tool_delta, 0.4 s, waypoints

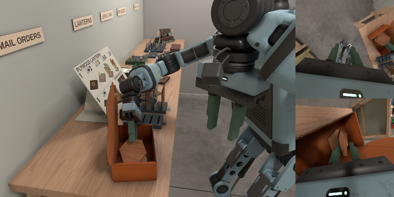R -56 467 604, 6 68 -73, -16 -71 -68, 29. L 140 232 334, 1 100 -1, -61 1 79, 36. Base. Camera 549, 0 45 89, 100 1 0

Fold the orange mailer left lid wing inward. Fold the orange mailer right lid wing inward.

R500500500500500500513 L500500500
